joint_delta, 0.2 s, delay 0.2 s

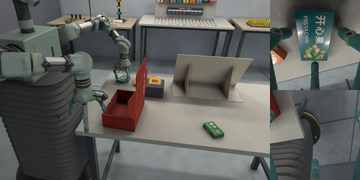R joints 123 48 -124 119 -100 87 -16, 425 -250 938, 0 0 -100, -60 -80 0, 142, tips 0 -82 146, 71 41 147, -71 41 147. L joints 105 70 -125 114 -117 82 -149, 401 399 801, 0 0 -100, -98 -19 0, 91, tips 0 54 147, 46 -26 147, -47 -27 147. Torso joints 295. Base. Camera 771 -877 1469, -19 84 -50, 97 23 1

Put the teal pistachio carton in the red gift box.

Rt500500500i500500500m500500500 L500500500500500500500489t500495500i494503500m506504500 B500500500
